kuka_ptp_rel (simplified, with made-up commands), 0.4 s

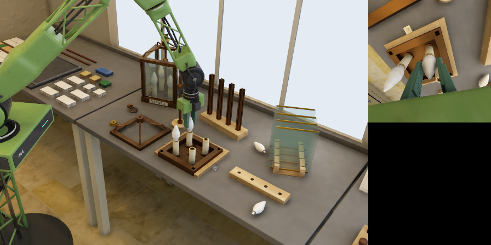R joints -20 44 111 0 26 -120, 767 254 111, 0 0 -100, 64 77 0, 30. Torso joints 678. Base. Camera 919 -1129 1029, -11 83 -54, 99 14 2

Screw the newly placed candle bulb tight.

PTP_REL {A1 0.03, A2 -0.12, A3 0.16, A4 0.13, A5 -0.21, A6 20.15}
GRIP(25.5)
